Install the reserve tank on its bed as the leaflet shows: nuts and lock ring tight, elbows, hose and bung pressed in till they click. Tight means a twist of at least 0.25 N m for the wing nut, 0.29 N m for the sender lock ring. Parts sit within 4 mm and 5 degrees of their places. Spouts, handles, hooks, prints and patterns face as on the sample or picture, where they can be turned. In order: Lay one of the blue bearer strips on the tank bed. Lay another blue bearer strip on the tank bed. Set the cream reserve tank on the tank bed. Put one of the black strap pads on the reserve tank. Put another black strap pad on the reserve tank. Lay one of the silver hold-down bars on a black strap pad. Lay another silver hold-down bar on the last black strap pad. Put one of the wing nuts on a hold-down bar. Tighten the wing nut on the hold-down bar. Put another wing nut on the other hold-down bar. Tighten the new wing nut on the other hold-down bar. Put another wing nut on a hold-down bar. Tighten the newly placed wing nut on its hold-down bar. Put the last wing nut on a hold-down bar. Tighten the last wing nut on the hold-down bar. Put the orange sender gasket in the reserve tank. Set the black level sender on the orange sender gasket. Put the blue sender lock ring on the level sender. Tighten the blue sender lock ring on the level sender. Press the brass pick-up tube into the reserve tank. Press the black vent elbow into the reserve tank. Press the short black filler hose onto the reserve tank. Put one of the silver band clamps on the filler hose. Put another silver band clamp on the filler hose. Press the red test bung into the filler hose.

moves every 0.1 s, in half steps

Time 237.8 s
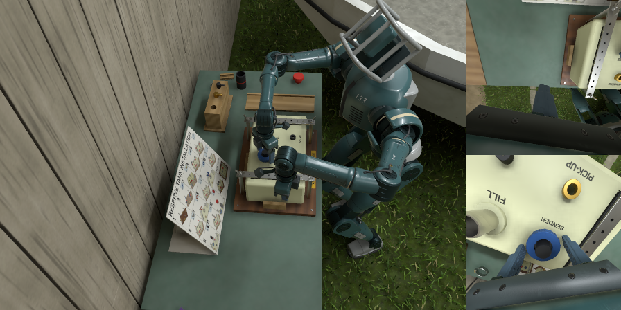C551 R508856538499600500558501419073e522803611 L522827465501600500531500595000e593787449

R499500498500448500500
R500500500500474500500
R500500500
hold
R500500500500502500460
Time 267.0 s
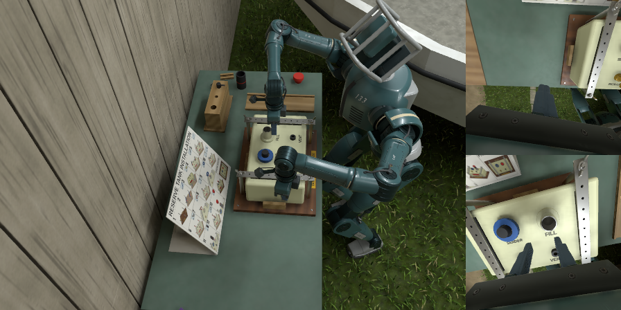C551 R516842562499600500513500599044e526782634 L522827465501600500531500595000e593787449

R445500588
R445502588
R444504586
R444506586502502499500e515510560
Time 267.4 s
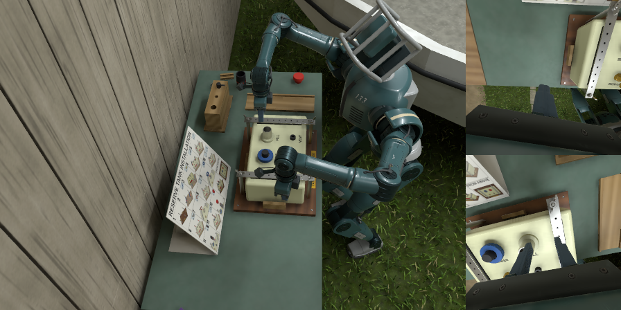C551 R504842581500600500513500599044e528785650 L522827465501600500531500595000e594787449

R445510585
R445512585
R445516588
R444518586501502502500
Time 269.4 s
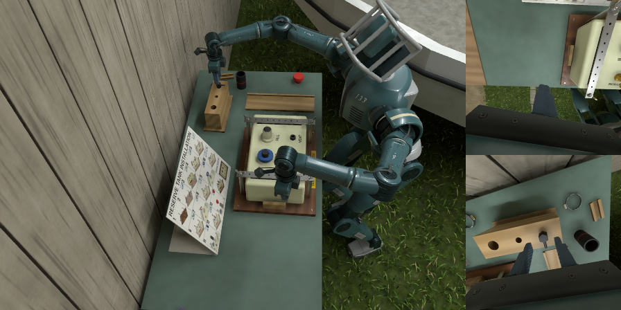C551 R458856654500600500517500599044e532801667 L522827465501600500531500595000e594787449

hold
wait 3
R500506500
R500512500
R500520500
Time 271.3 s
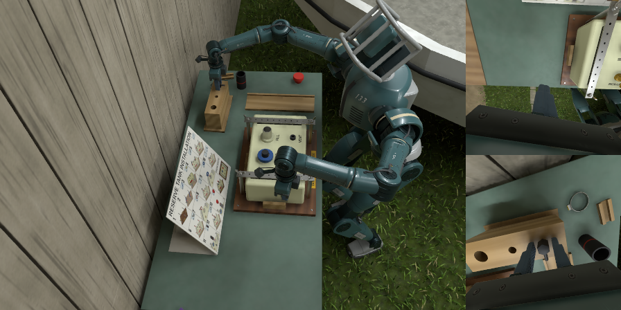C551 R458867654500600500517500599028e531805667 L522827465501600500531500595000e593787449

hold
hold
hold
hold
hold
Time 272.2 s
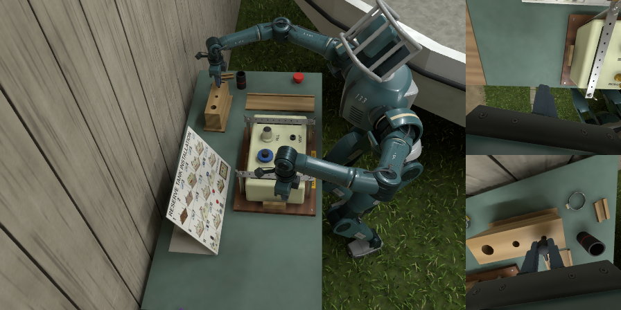C551 R459860653500600500517500599018e532803668 L522827465501600500531500595000e593787449

R523444474
R537454457
R553470439e523474525
R563484429
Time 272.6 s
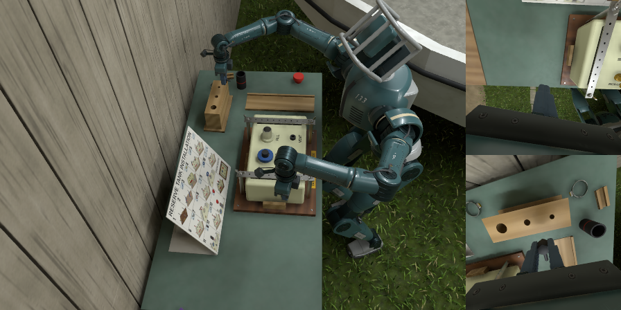C551 R468851643499600501517499599018e536798672 L522827465501600500531500595000e593787449

R568494422499498498500
R570496421
R568494419
R568494419
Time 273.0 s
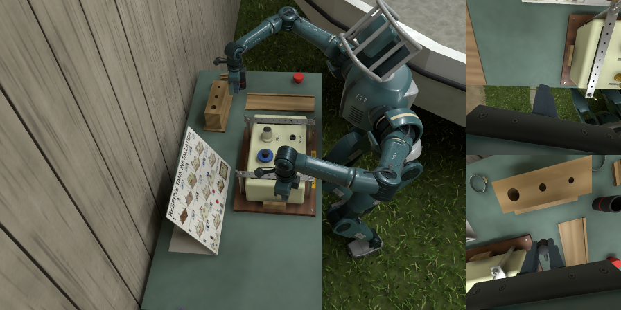C551 R482850626499600501516500599018e539796675 L522827465501600500531500595000e593787449

R570496418499498498500
R570496418e494484487
R570494421e491478479
R570494421500498500500
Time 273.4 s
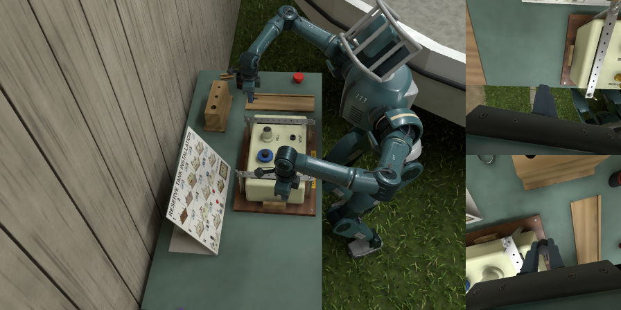C551 R497849609499600501515500599018e538792673 L522827465501600500531500595000e593787449

R570494421
R570496421
R568496419499498498500
R568496419499496498500
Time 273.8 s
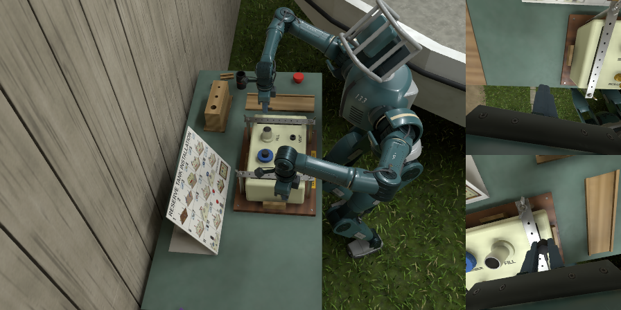C551 R512848592499600500513500599018e534789665 L522827465501600500531500595000e593787449

R571496419
R571496419e480474434
R568496419
R567496423
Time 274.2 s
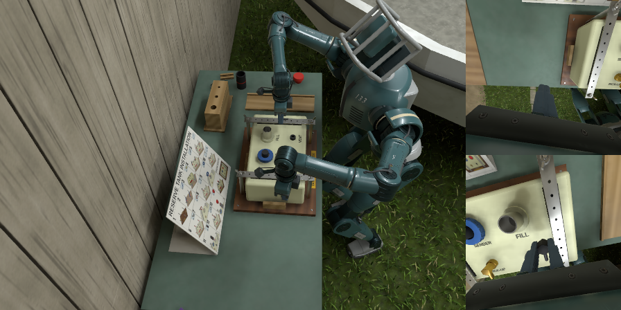C551 R527848574499600501512499599018e529784650 L522827465501600500531500595000e593787449

R562496430
R553496439
R537496457
R523498471
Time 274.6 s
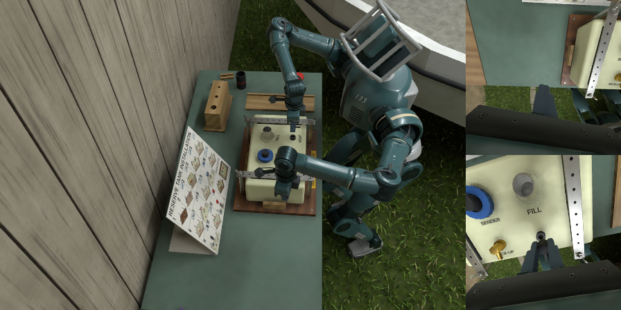C551 R537847563499600500512500599018e527781637 L522827465501600500531500595000e593787449

R510500487
hold
hold
hold
hold
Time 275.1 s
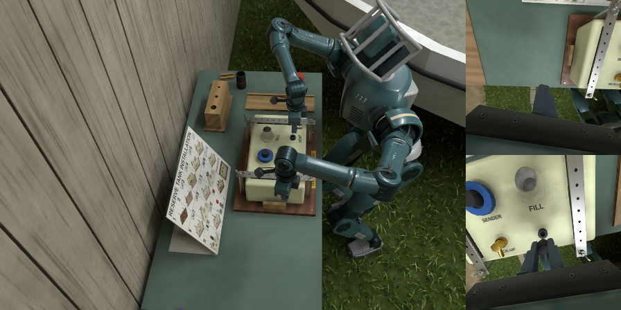C551 R538847562499600500512500599018e527781635 L522827465501600500531500595000e593787449

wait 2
R500504500
R497508500
R496516501
R494520499
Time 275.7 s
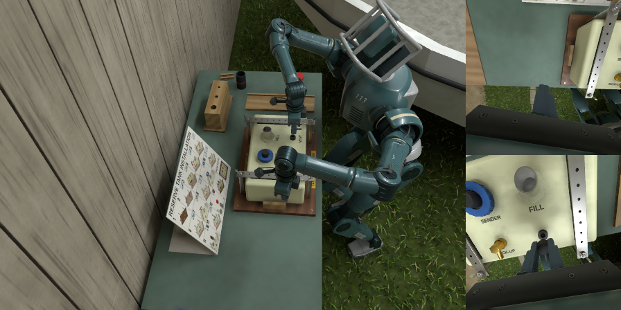C551 R537849562499600500512500599018e527782635 L522827465501600500531500595000e593787449

R496522501
R497518500
R498516501
R500516500
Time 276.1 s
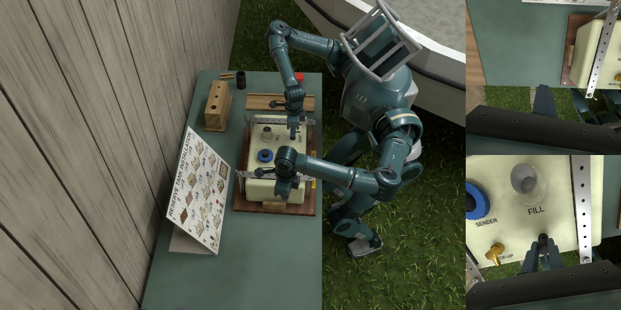C551 R537853562499600500512500599018e526784635 L522827465501600500531500595000e593787449

R500516500
R500514500500498500500
R500510500
R500506500
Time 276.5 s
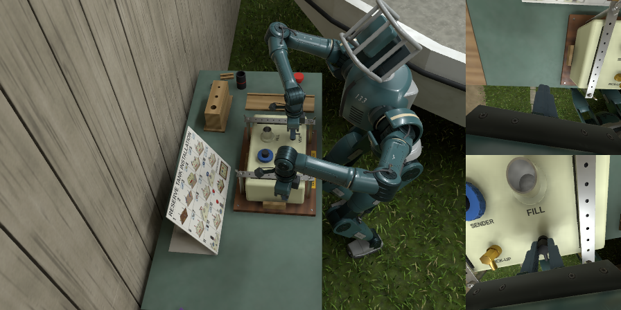C551 R537856562499600500512500599018e525785634 L522827465501600500531500595000e593787449

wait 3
R500504500
R500508500
R500516500
R500522500
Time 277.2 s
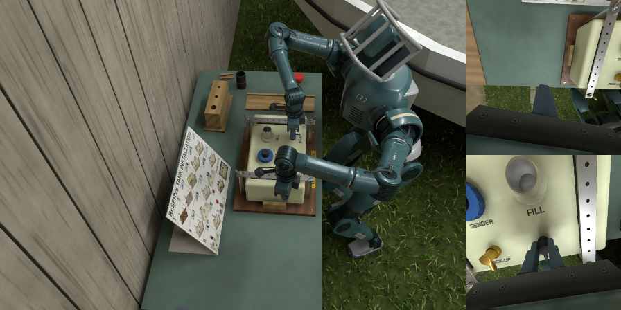C551 R537856562499600500512500599018e525786634 L523827466501600500531500595000e593787449

R500528500
R501534502
R501538502
R501542502
hold
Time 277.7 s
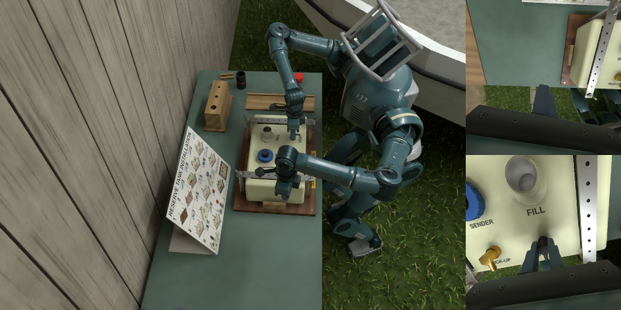C551 R537856562499600500512501599018e525786634 L523827466500600500531500595000e593787449

hold
R501536502
R501528502
R501518502
R501508502
R501502502e503492497
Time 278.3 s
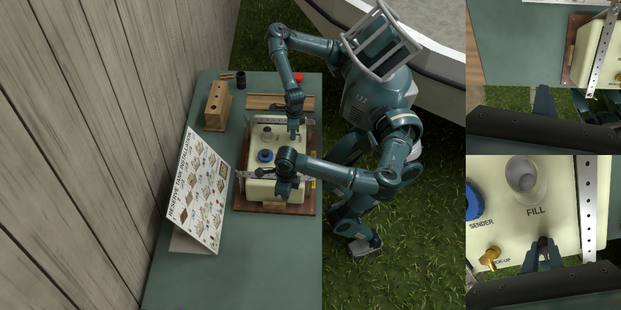C551 R537856562499600500512500599018e525786634 L523828465501600500531500595000e594787449

R500496500
R500494500
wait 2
R500500500
hold
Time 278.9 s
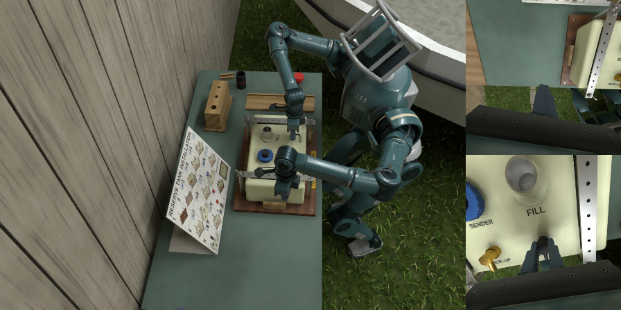C551 R537856562499600500512500599018e525785634 L522827466501600500531500595000e593787449

hold
hold
R500500500500500500516
hold
hold
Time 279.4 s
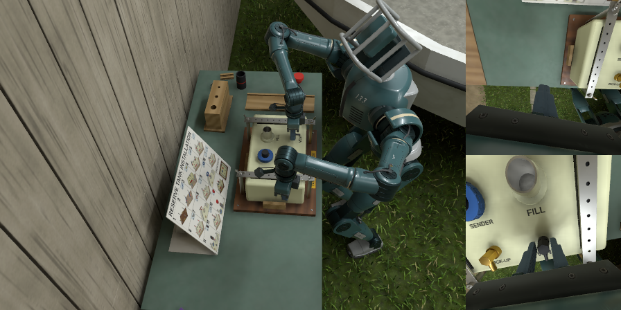C551 R537856562499600500512500599033e525785634 L522827465501600500531500595000e593787449

hold
R501496502
R501482502
R500466503
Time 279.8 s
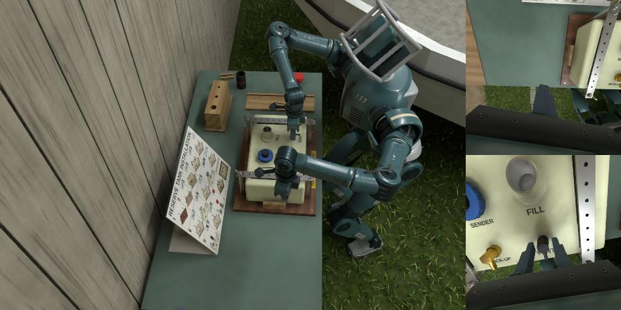C551 R537855562499600500512500599034e526784634 L522827465501600500531500595000e593787449

R496452508
R491450520500500500536
R482460538500498500500
R474476560500496500500
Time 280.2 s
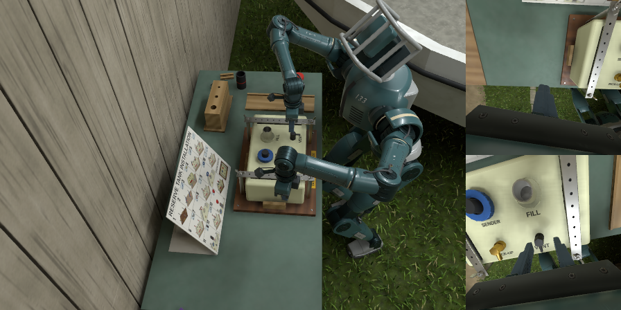C551 R535845566499600500511500599045e528781641 L522827465501600500531500595000e593787449

R466498579500494500500
R460514591500494500500
R459522595502494499500
R457522596502494499500
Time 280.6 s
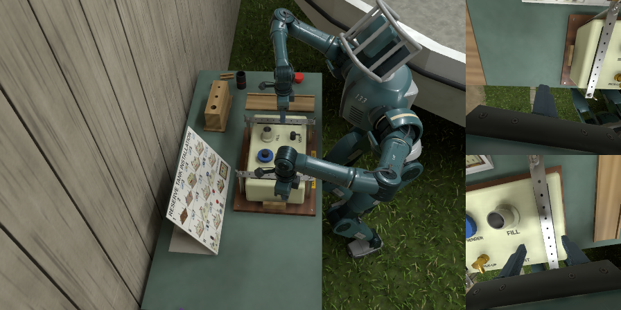C551 R527846585499600500507500600070e532786660 L522827466501600500531500595000e593787449

R457524596500494500500e539530584
R457524596501494502500
R459522595501494502500
R459522595
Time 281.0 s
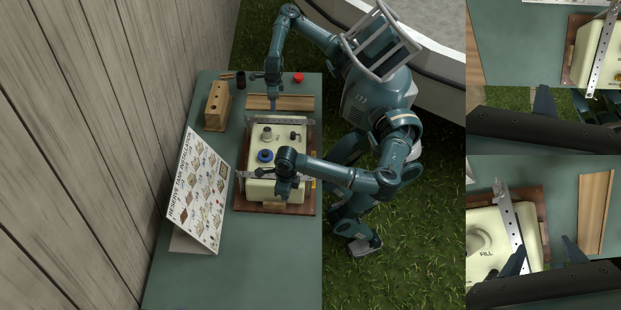C551 R518851606499600500502500600070e541793677 L522827465501600500531500595000e593787449

R457522596500496500500
R457522596500494500500
R457522596503494500500
R458522598503494500500e542518536
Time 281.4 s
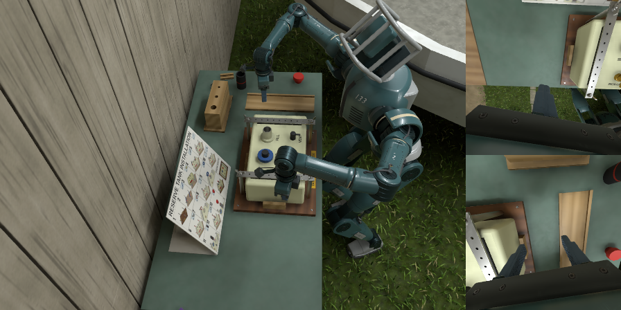C551 R508856626500600500499500600070e551800688 L522827466501600500531500595000e593787449

R457522596501494502500
R459522595501494502500
R459522595500494500500
R457522596500494500500
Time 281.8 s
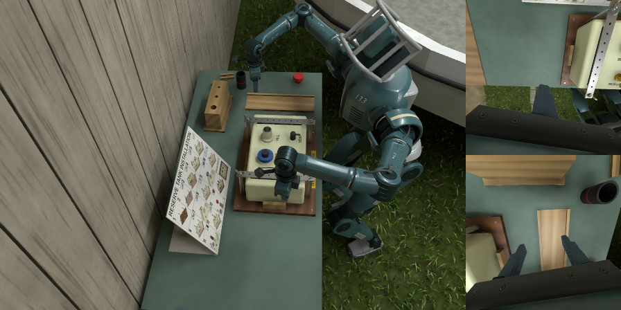C551 R500861647500600500494500600070e558804694 L522827465501600500531500595000e593787449

R457522596500494500500
R459522595501494502500
R459522595501494502500
R459520592501494502500e495498497
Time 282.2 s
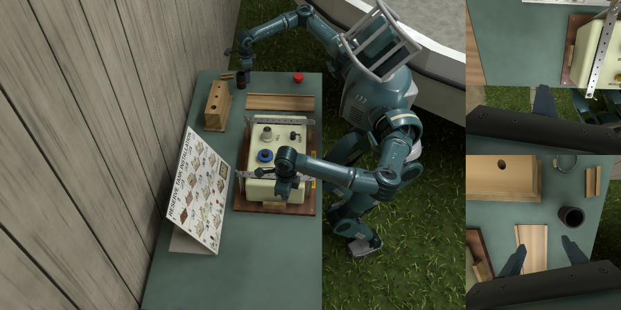C551 R491866668500600499490501599070e560807695 L522827465501600500531500595000e593787449

R463518581501494502500
R470514565501494502500
R480510545
R486506527
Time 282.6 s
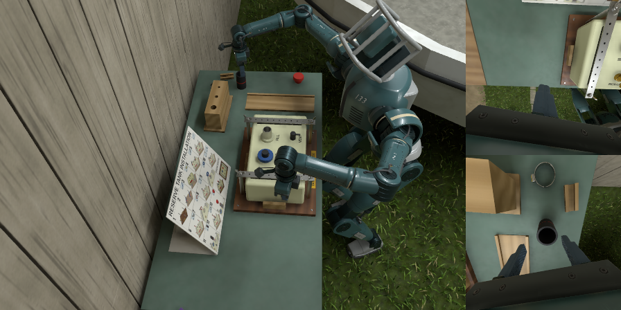C551 R484869682500600500486500599070e558807694 L522827466501600500531500595000e593787449

hold
hold
hold
hold
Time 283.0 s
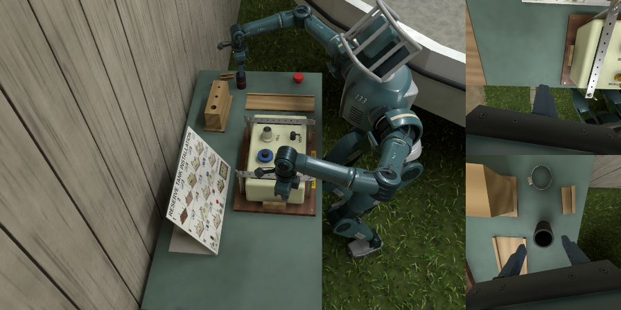C551 R483869684500600500486500599070e557807694 L522827465501600500531500595000e593787449

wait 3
R500506500
R500514500
R501526502
R501534502
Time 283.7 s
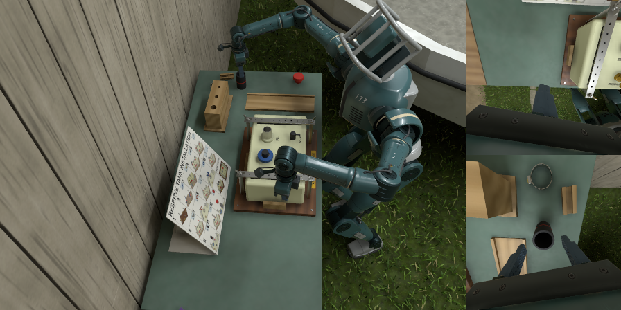C551 R483872684500600500486500599070e557807694 L522827465501600500531500595000e593787449

R500536500
R500536500
R500534500
R500530500
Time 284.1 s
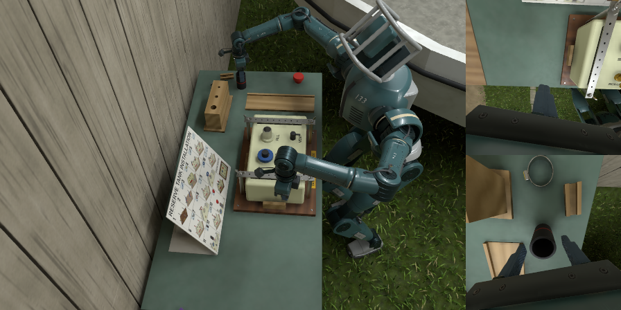C551 R483880684500600500486500599070e556809693 L522827465501600500531500595000e593787449

R500520500
R500510500
hold
hold
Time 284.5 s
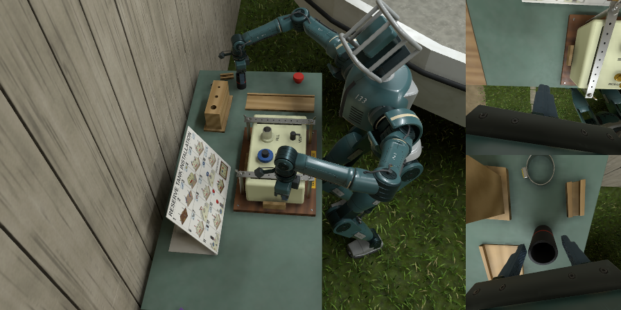C551 R483883684500600500486500599070e556810693 L522827465501600500531500595000e593787449

R500500500500500500460
R500500500500500500460
R500500500500500500460
R500500500500500500460
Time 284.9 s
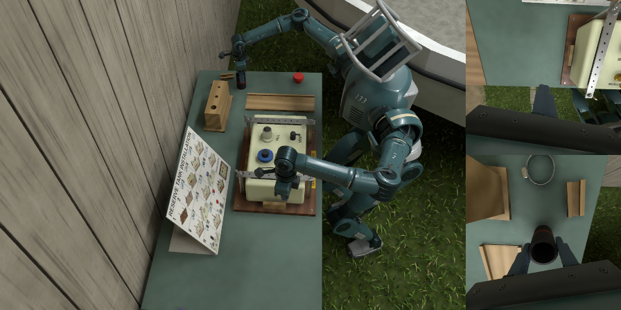C551 R483883684500600500486500599047e556810693 L522827465501600500531500595000e593787449

R500500500500500500460
R500500500500500500490
R500500500500500500490
R500500500500500500490
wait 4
R501492494
R503482485
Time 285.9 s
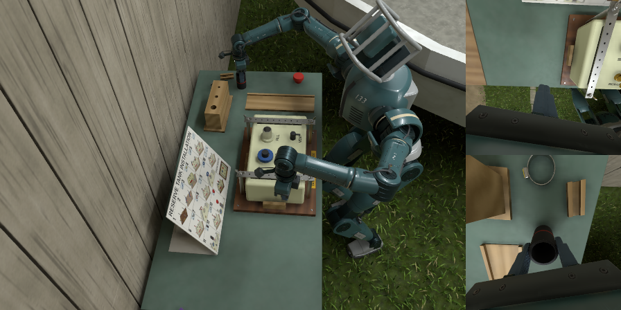C551 R484882683500600500486500599047e556810693 L522827466501600500531500595000e593787449

R508468468
R514460450
R519454431
R520450417
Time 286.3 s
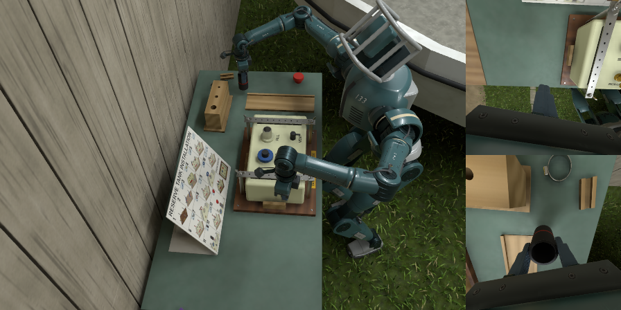C551 R487873671499600500486500599047e558808694 L522827466501600500531500595000e593787449

R521450408e492480493
R523452407e487478490
R523452407e486480489
R523454407e479480484
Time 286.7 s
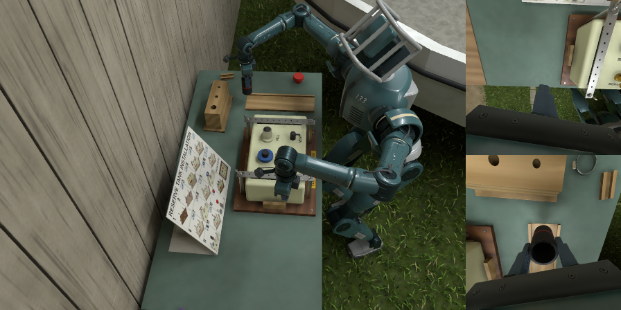C551 R492862651499600500486499599047e555804692 L522828466501600500531500595000e593787449

R524452406
R524452406
R523452407
R523452407
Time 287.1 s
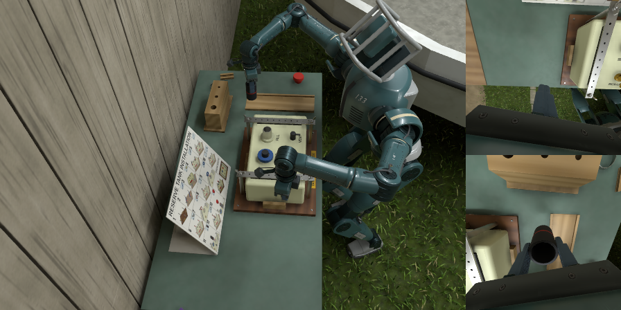C551 R497852631499600501486499599047e549799687 L522827465501600500531500595000e593787449

R523452407e465466459
R524452409e465462454
R523452407e464464449
R523452407e465464444
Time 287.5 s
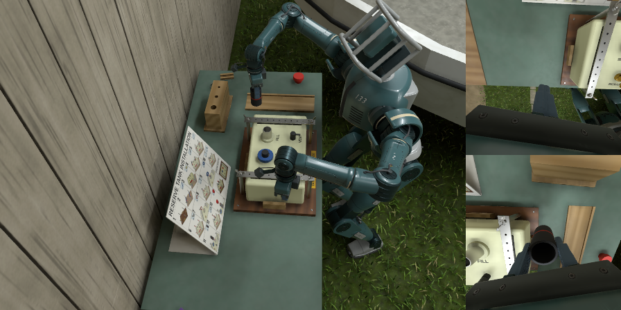C551 R502842611499600501486499599047e541792677 L522827465501600500531500595000e593787449

R523452407e468460438
R524454409
R523454407
R523456407
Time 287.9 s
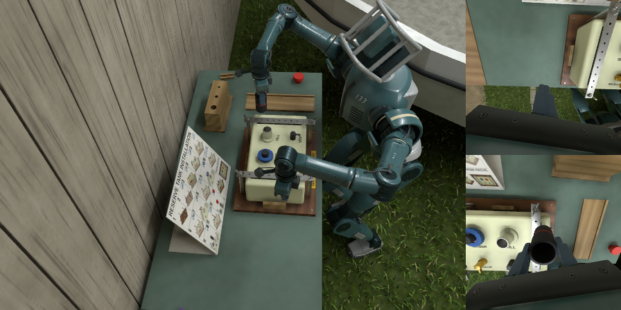C551 R507832591499600501486499599047e535784663 L522827466501600500531500595000e593787449

R524466406
R524478406
R522490413
R518500424e488486435
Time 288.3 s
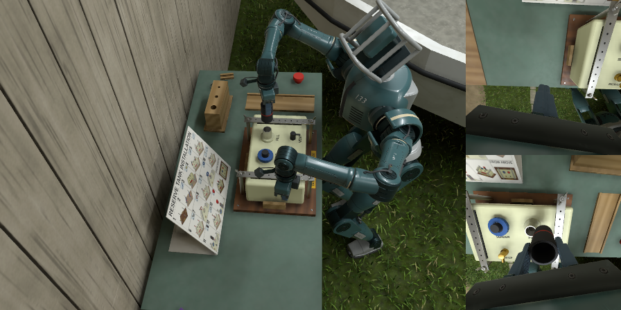C551 R512828572499600501486499599047e530779646 L522827465501600500531500595000e593787449

R514504445e494490451
R508504465e496494470
R503502485
R502502496
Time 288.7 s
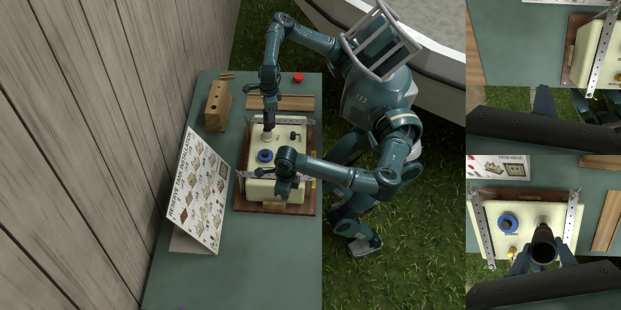C551 R513828566499600500486500599047e529777639 L522827465501600500531500595000e593787449

hold
hold
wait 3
R494502499
R492508499
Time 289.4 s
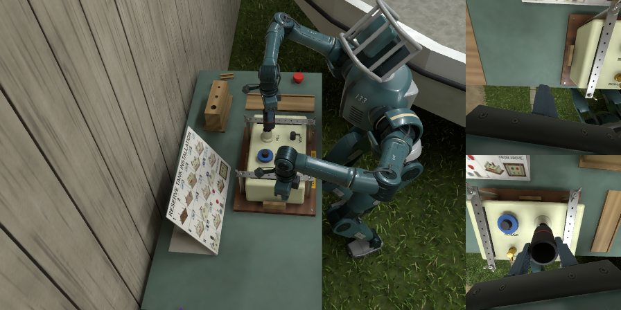C551 R513829565499600500486500599047e529777639 L522827465501600500531500595000e593787449

R490514498
R489518499
R492520499
R494520499
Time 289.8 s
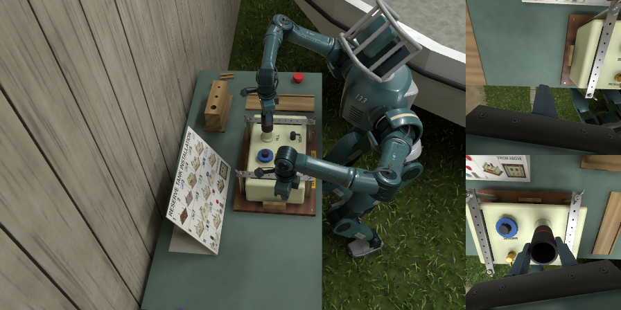C551 R511833565499600500486500599047e528779638 L522827465501600500531500595000e593787449

R497522500
R500526500
R500530500
R500532500
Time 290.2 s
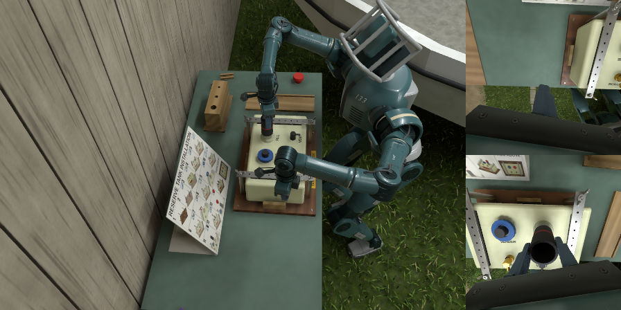C551 R511839565499600500486500599047e527781638 L522827465501600500531500595000e593787449

R500528500
R500522500
R500516500
R500510500
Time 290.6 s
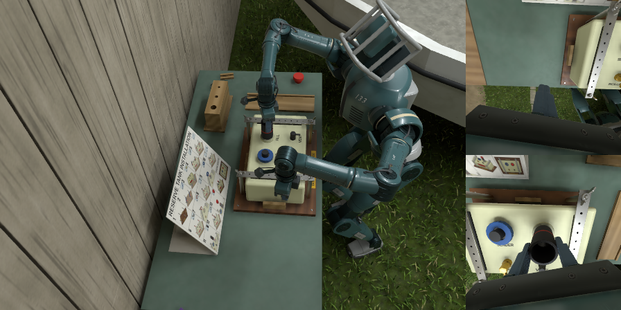C551 R511843565499600500486500599047e526784638 L522827465501600500531500595000e593787449

R500504500
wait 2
R500504500
R500508500
R500514500
R500520500
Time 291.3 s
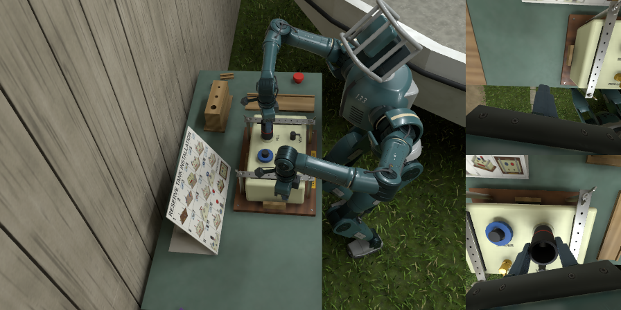C551 R511844565499600500486500599047e526784638 L523827466501600500531500595000e593787449

R500528500
R498534501
R498536501
R498540501
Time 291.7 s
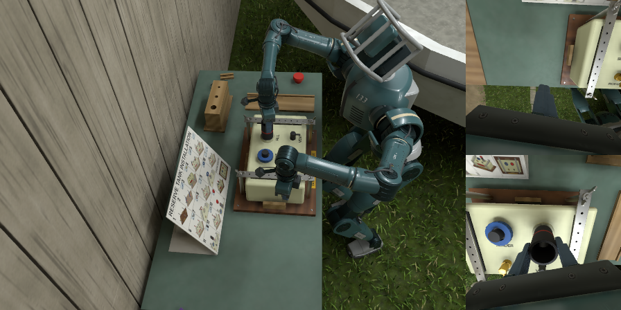C551 R511844565499600500486500599047e526784638 L523827466500600500531500595000e593787449

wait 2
R498534501
R498528501
R498518501
R498508501
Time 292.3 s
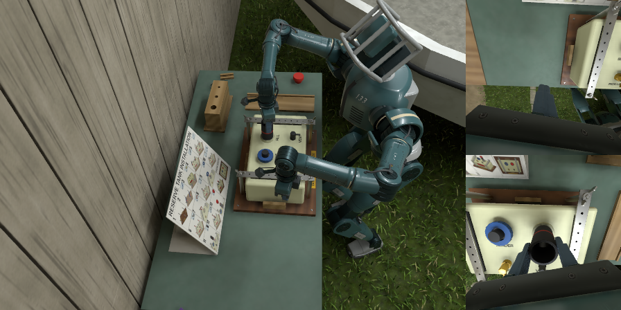C551 R511844565499600500486500599046e526784638 L523827465501600500531500595000e594787449

R498502501
R500496500
R500494500
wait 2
R500500500500500500500
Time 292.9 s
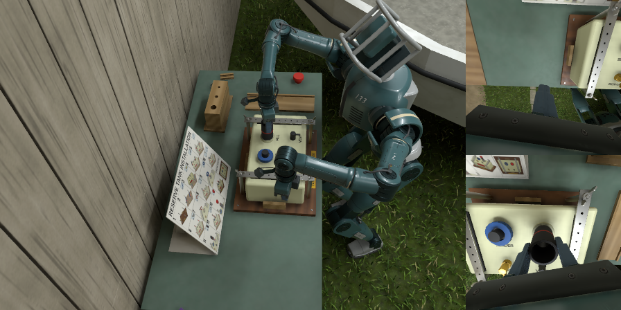C551 R511844565499600500486500599046e526784638 L522827465501600500531500595000e593787449

hold
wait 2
R500500500500500500516
hold
hold
